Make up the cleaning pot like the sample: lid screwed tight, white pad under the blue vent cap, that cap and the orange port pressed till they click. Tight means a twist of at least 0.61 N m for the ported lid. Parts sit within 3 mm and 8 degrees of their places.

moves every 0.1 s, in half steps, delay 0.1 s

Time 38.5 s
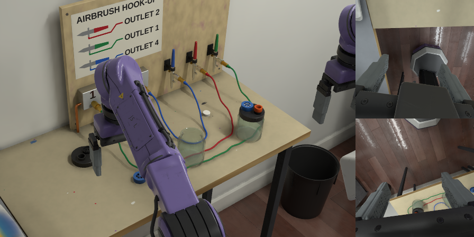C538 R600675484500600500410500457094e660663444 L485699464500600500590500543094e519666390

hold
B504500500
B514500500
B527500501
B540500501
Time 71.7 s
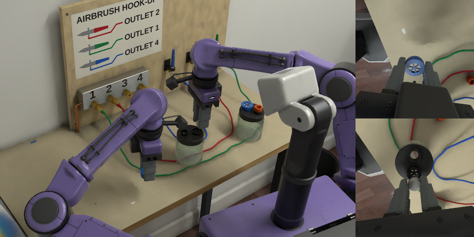C538 R532729542500600500461500592023e607668504 L498744506500600500475500597035e448722447

R496504499
R492508497
R491514495
R491518495
R492522497
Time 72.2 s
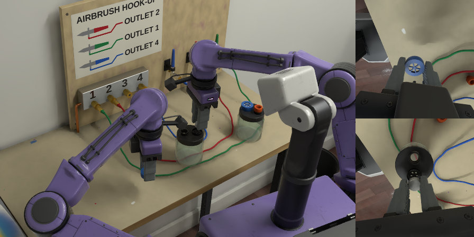C538 R531731542500600500461500592023e606668504 L498744506500600500475500597035e448722447

R496520499
R497520500
R500514500
R500510500
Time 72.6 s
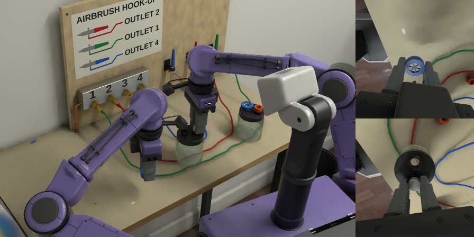C538 R530734541501600500461500592023e605669504 L498744506500600500475500597035e448722447

hold
hold
hold
R500502500500500500514
R500502500500500500512
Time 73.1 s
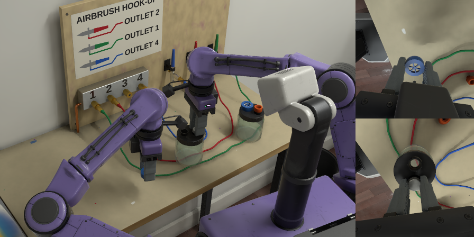C538 R530735541500600500461500592023e604669504 L498744506500600500475500597035e448722447

hold
hold
R500496500
R500486500
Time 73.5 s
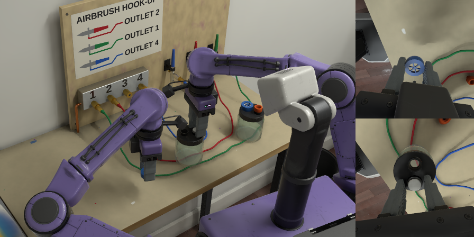C538 R530735541500600500461500592035e604669504 L498744506500600500475500597035e448722447

R504476498500498500500
R511466496
R526464490500492500500
R549468483500484500500
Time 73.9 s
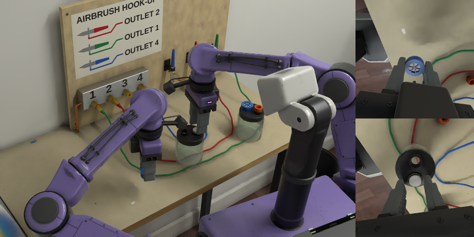C538 R531732541500600500460500592035e605668504 L498744506500600500475500597035e448722447

R577476474498476499500e583478489
R605486463498468499500e612478487
R624494455498462499500e634482485 L503494502
R635498451500458500500e646492483 L507486508
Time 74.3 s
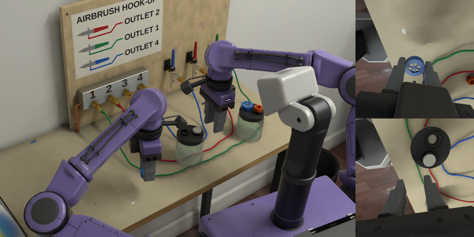C538 R543728537500600500449500586035e616665502 L498744506500600500475500597035e448722447

R639500449500456500500e660514501 L516468518
R640500448498454499500e669546524 L528448529
R635500451498456499500e666570541 L543430546500502500500
R625502458498460499500e648584545 L554424560
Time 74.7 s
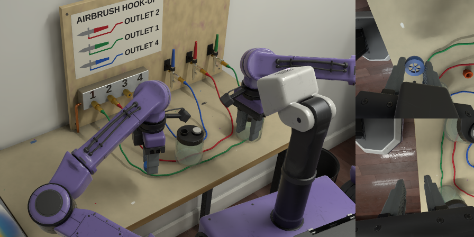C538 R565728529500600500429499571035e642666501 L500738509500600500475500597035e450718450

R603502466500468497500e617580536 L566430575
R575502475500476497500e580566525 L576446585503502500500
R548500484e547544514 L582466593503502500500
R525500491500492497500 L587484599
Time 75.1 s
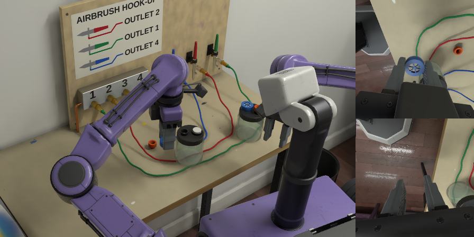C538 R581728524499600501418499557035e663679508 L511728521500600500476500597035e460708461

L584498597
L576508585503502500500
L559516567
L539518544
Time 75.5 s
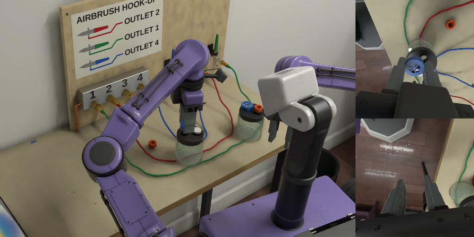C538 R584728523500600501417500555035e666681508 L524727536500600500477500597035e475706475

L523516526
hold
hold
hold
